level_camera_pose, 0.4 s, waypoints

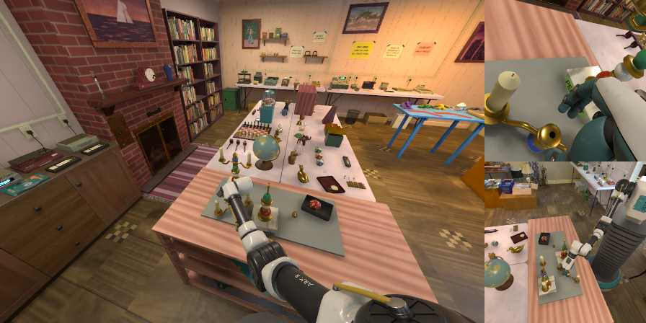R -48 676 588, 0 100 0, -38 0 92, 50, tips 15 14 124, 24 79 126, 6 80 125, -10 40 66, -21 39 60. Base. Camera 1556, 0 58 81, 100 0 0
R488669397500600500462500592050t500500500i500500500m500500500r500500500l500500500 B500500500

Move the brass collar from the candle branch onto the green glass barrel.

R488676397500600500462500592018t500517500i500481500m500481500 B500499500
